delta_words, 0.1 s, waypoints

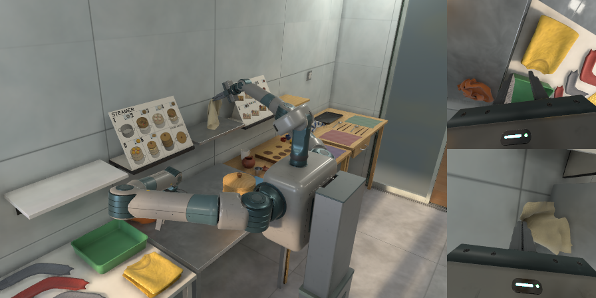R -46 597 2144, -68 48 56, 37 88 -30, 2. L -273 949 1306, -25 97 4, -17 0 -99, 40. Base. Camera 1126, 1 40 92, 100 -1 0

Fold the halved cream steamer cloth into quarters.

R left 13 down 2 away 18 tipaway 0 close 2 L right 1 up 1 near 1 tipaway 0 B501499500
